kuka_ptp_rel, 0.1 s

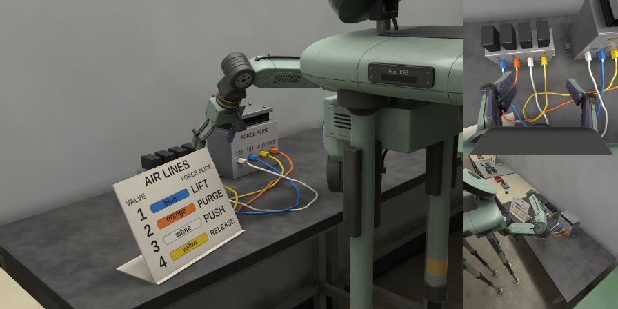R joints 60 108 -61 130 89 -93 80, 662 50 172, 55 -5 -83, -9 -100 0, 92. Torso joints 619. Base. Camera -536 954 593, 75 -60 -29, -64 -77 -7

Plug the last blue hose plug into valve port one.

PTP_REL {A1 1.92, A2 -0.35, A3 1.47, A4 1.61, A5 -0.59, A6 -0.47, A7 0.58}
GRIP(99.8)
